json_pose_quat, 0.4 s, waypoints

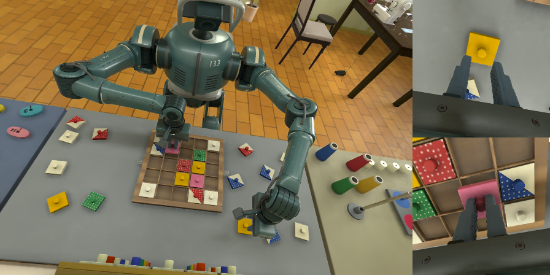R 370 -49 64, 1 -1 -100, 0 -100 1, 13. L 618 245 71, 1 0 -100, -100 5 -1, 28. Base. Camera 766 7 704, -58 9 -81, -7 98 16
{"right": {"position": [0.370, -0.049, 0.064], "rotation": [0.005, 1.000, 0.000, 0.003], "gripper": 0.013}, "left": {"position": [0.618, 0.245, 0.071], "rotation": [0.003, -0.690, 0.724, -0.004], "gripper": 0.028}, "base": [0.000, 0.000, 0.000]}

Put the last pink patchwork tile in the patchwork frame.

{"right": {"position": [0.372, -0.051, 0.054], "rotation": [0.005, 1.000, 0.001, 0.003], "gripper": 0.000}, "left": {"position": [0.617, 0.244, 0.055], "rotation": [0.004, -0.687, 0.727, -0.004]}}
